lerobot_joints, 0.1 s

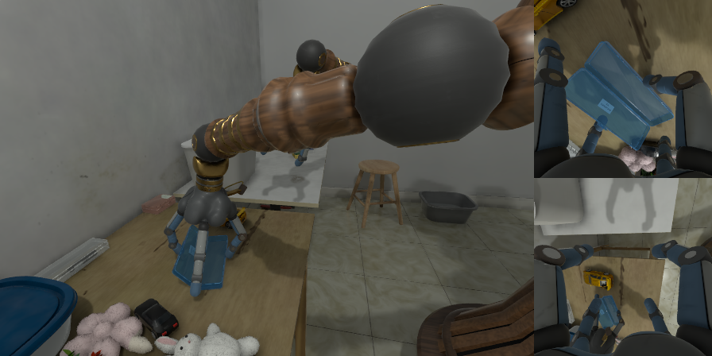R joints 42 83 -79 108 68 -100 -71, 735 -186 220, 29 -10 -95, -64 72 -27, 139, tips 0 -80 179, 79 0 179, 0 79 179, -80 0 179. L joints 24 88 -106 67 86 -66 64, 884 140 37, 19 0 -98, -93 -31 -18, 100, tips 0 61 178, 133 0 169, 0 -59 178, -133 0 169. Torso joints 137. Camera 579 644 433, 24 -91 -35, -97 -25 -4
{"right_j1.pos": 41.6, "right_j2.pos": 82.7, "right_j3.pos": -79.0, "right_j4.pos": 107.7, "right_j5.pos": 68.1, "right_j6.pos": -100.2, "right_j7.pos": -71.4, "right_grip.pos": 71, "right_thumb_x.pos": 0.0, "right_thumb_y.pos": -80.1, "right_thumb_z.pos": 178.7, "right_index_x.pos": 79.3, "right_index_y.pos": -0.4, "right_index_z.pos": 178.8, "right_middle_x.pos": -0.4, "right_middle_y.pos": 78.9, "right_middle_z.pos": 178.5, "right_ring_x.pos": -79.5, "right_ring_y.pos": 0.2, "right_ring_z.pos": 178.7, "left_j1.pos": 23.6, "left_j2.pos": 88.2, "left_j3.pos": -106.4, "left_j4.pos": 67.2, "left_j5.pos": 86.4, "left_j6.pos": -65.8, "left_j7.pos": 64.3, "left_grip.pos": 51, "left_thumb_x.pos": 0.0, "left_thumb_y.pos": 60.5, "left_thumb_z.pos": 178.0, "left_index_x.pos": 132.7, "left_index_y.pos": 0.0, "left_index_z.pos": 168.6, "left_middle_x.pos": -0.2, "left_middle_y.pos": -59.2, "left_middle_z.pos": 177.9, "left_ring_x.pos": -132.7, "left_ring_y.pos": 0.0, "left_ring_z.pos": 168.6, "t1.pos": 137.1}

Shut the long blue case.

{"right_j1.pos": 41.5, "right_j2.pos": 82.7, "right_j3.pos": -79.1, "right_j4.pos": 107.7, "right_j5.pos": 68.1, "right_j6.pos": -100.1, "right_j7.pos": -71.4, "right_grip.pos": 72, "right_thumb_x.pos": 0.0, "right_thumb_y.pos": -79.8, "right_thumb_z.pos": 178.7, "right_index_x.pos": 79.8, "right_index_y.pos": -0.8, "right_index_z.pos": 178.1, "right_middle_x.pos": -1.0, "right_middle_y.pos": 78.6, "right_middle_z.pos": 178.2, "right_ring_x.pos": -79.6, "right_ring_y.pos": 0.1, "right_ring_z.pos": 178.6, "left_j1.pos": 25.8, "left_j2.pos": 90.5, "left_j3.pos": -109.3, "left_j4.pos": 76.0, "left_j5.pos": 78.4, "left_j6.pos": -61.8, "left_j7.pos": 74.1, "left_grip.pos": 47, "left_thumb_x.pos": 0.0, "left_thumb_y.pos": 57.3, "left_thumb_z.pos": 178.0, "left_index_x.pos": 135.5, "left_index_y.pos": 0.0, "left_index_z.pos": 167.0, "left_middle_x.pos": -0.2, "left_middle_y.pos": -55.0, "left_middle_z.pos": 177.9, "left_ring_x.pos": -135.4, "left_ring_y.pos": 0.0, "left_ring_z.pos": 167.0, "t1.pos": 137.5}
